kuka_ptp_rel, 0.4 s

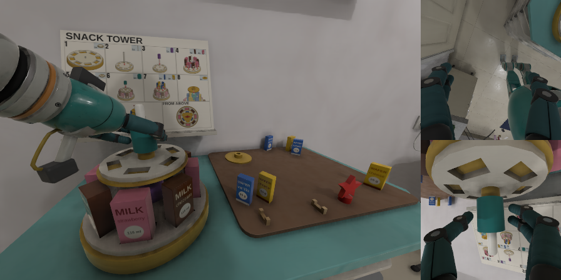R joints 128 20 -116 106 78 -96 64, 480 -95 188, 60 -62 -51, 72 70 0, 60, tips 0 -39 146, 12 38 146, -12 38 147. L joints 93 102 -52 126 -60 101 -38, 312 325 322, 0 0 -100, 0 -100 0, 126, tips 0 75 145, 12 -74 147, -12 -74 147. Torso joints 470. Base. Head -35 18. Camera 184 -53 265, 78 -54 -31, -57 -82 0

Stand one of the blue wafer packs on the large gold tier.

R: PTP_REL {A1 4.60, A2 4.25, A3 2.99, A4 1.87, A5 2.75, A6 -1.77, A7 -4.36}
R: GRIP(61.3)
